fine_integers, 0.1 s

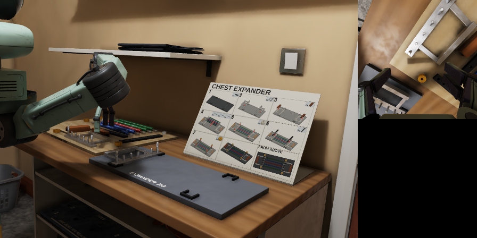R 540 -16 80, 0 -1 -100, 82 57 0, 114. Base. Camera -178 -998 354, 75 64 -19, 66 -75 5
53995,-1598,8025,14491,27805,-94,11386,0,0,0

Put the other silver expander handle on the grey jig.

54340,2019,7357,16893,26454,49,11386,-2,1,0
